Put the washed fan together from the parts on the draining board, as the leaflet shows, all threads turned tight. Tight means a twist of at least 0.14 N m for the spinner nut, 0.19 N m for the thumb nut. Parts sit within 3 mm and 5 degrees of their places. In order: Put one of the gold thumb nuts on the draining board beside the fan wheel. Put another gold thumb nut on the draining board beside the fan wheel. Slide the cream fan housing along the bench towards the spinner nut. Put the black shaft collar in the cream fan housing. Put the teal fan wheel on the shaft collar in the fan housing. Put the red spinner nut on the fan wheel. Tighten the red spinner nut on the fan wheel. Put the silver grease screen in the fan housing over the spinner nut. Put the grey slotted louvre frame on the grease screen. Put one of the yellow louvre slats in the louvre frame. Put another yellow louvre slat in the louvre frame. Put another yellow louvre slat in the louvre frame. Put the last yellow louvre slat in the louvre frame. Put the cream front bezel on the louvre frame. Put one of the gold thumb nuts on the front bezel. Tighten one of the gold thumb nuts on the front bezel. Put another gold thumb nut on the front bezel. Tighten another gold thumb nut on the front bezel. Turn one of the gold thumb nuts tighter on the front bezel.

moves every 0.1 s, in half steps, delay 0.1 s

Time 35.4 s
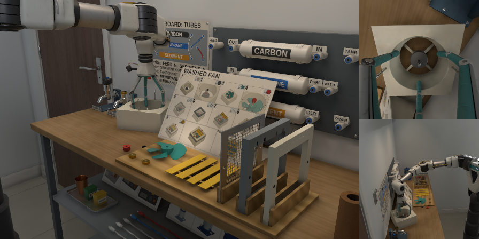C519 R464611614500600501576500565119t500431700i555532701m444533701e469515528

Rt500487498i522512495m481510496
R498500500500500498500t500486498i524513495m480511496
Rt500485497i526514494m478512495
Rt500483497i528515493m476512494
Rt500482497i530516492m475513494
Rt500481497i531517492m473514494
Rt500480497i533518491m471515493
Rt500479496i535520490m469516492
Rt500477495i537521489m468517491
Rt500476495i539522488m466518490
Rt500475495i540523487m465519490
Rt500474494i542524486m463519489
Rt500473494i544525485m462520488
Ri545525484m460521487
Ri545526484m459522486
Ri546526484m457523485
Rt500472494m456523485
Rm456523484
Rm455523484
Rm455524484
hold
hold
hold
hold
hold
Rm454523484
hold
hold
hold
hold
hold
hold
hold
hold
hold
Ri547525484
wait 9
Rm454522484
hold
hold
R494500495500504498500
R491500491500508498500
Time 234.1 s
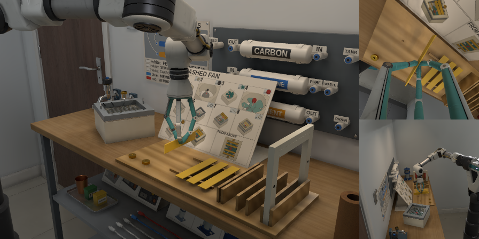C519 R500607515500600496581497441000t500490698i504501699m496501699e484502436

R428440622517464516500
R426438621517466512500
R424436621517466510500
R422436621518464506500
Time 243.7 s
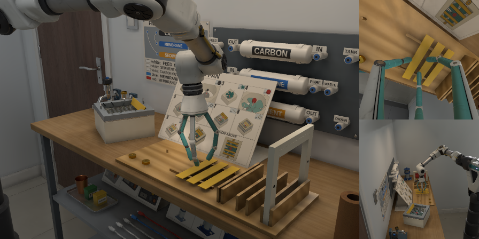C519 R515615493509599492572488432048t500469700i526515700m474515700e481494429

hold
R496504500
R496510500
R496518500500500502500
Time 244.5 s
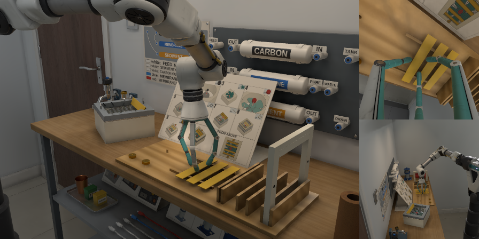C519 R515620493508599492572488432048t500469700i526515700m474515700e482496430

R496512500
R496506500
hold
hold
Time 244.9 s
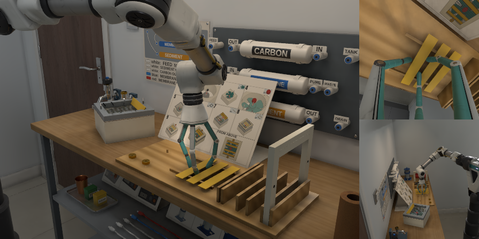C519 R514622493508599492572489432047t500470699i526515700m474515700e482498431

R498500500t500502500i497498500m503498500
R498500500498500500500t500508500i492496500m508496500
Rt500512500i489494500m511494500
Rt500499500i494496500m511494500
Rt500503499i495496498m505496498
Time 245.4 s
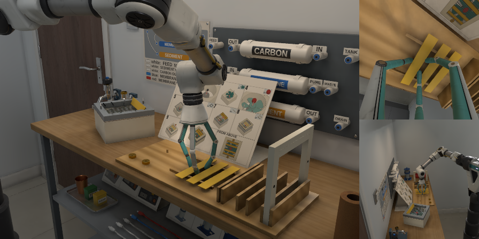C519 R514622493508599492572489432036t500475700i520513700m480513700e482498431

Rt500513497i483490494m515491494
Rt500523493i475486489m522487489
Rt500520493i478487490m521487490
Rt500514496i483491493m517491493
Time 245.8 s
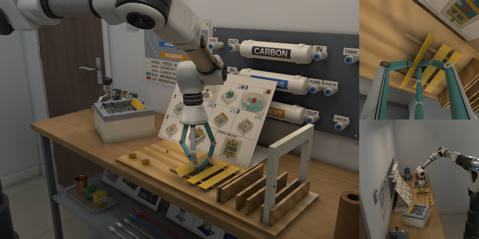C519 R514623493508599491572488432007t500486697i507504696m493504696e482498431

Rm516491494
hold
hold
Rt500509498i488493496m511493496
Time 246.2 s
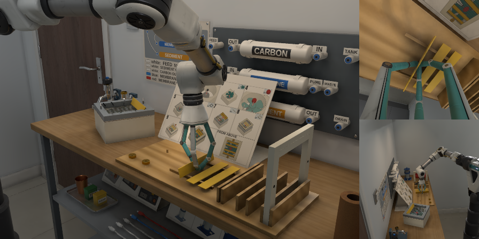C519 R515623493508599491572488432000t500491697i504502696m496503696e482498431

Rt500505499i493496498m507496498
Rt500502500i496498499m503498499
Rt500501499i498499499m502499499
Rt500501499i500500499m500500499
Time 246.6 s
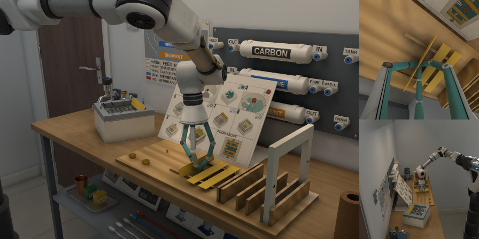C519 R515623493508599491572488432000t500491697i504503697m495503697e482498431

Rt500500499i500500499
Rt500499500i501500500m499500500
R496492500
R494482501
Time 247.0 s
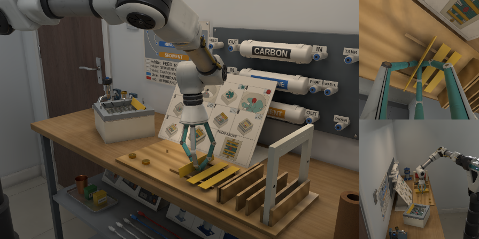C519 R515623493508599491572488432003t500489697i506504697m494504696e482498431

R492472503
R491468505
R492472503
hold
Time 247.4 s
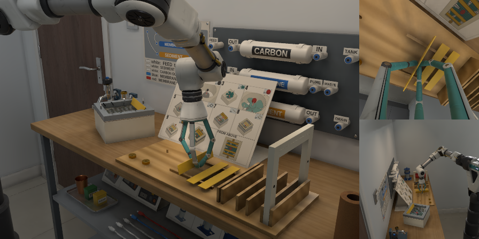C519 R514620493508599491572488432004t500489697i506504697m494504697e482497430

R496490502
hold
Rt500500502i500500502m499500503
hold
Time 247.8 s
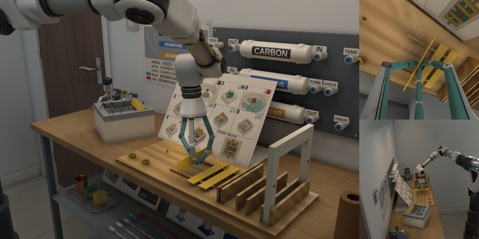C519 R514618494508599491572488432004t500489697i506504697m494504697e482496430

Rt500501502m500500502
Rt500504500i497498500m504498500
Rt500505500i497498500m504497500
Rt500501500i496498500m504497500
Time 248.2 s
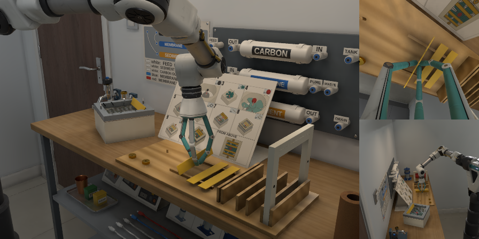C519 R514618494508599491572488432004t500489700i506504699m494504700e482496430

Rt500505498i495497497m506496497
Rt500510495i488493494m512493493
Rt500515494i484490492m517490491
hold
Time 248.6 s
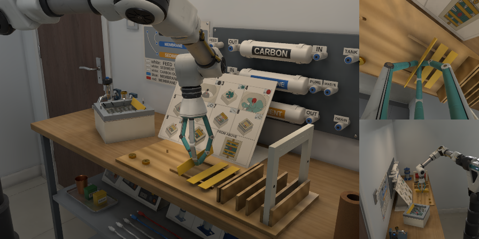C519 R514618494508599491572488432001t500491699i505503699m495503699e482496430

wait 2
R496490500
R496480502
R491466511502496502500
R484456525503488506500
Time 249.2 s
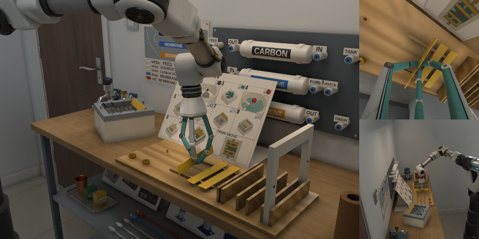C519 R514617494508599491572488432000t500492699i504503699m496503699e482495430

R469452553505478513500
R454454580508468519500
R440456605510460525500
R430458618511454527500
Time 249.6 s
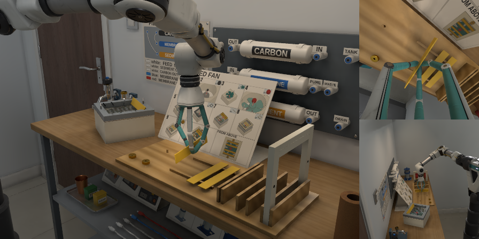C519 R509610502503600494579494439000t500492699i504503699m496503699e482496430

R424456621514454525500
R420454621514456523500
R416454618512460521500
R414452616510464519500
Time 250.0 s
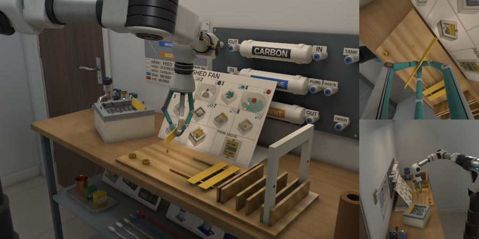C519 R497603522489599500592511462000t500492699i504503699m496503699e485506438

R414452618509466515500e514566588
R416450618507468511500
R416452620505468509500
R416454622504468504500
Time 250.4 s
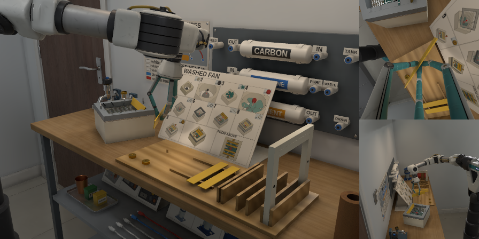C519 R482595542479598502596521483000t500492699i504503699m496503699e487518452

R415460626502464502500
R415464628500462500500
R415472630496458498500
R415478630495456493500
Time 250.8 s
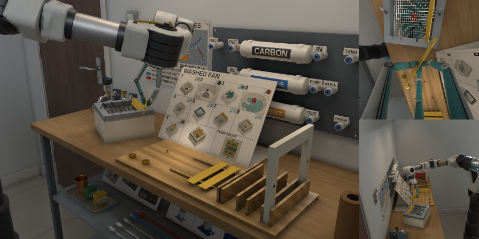C519 R468589563476597499597524503000t500492699i504503699m496503699e487527476

R415486626493452493500
R418496617491454491500e446484660
R433514594493460493500e452478626
R451530566495472493500
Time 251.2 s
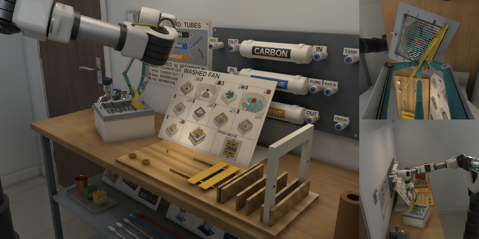C519 R457587582479597490594522524000t500492699i504503699m496503699e479529505

R472542536498484496500
R489544513
R498534502
R498522500
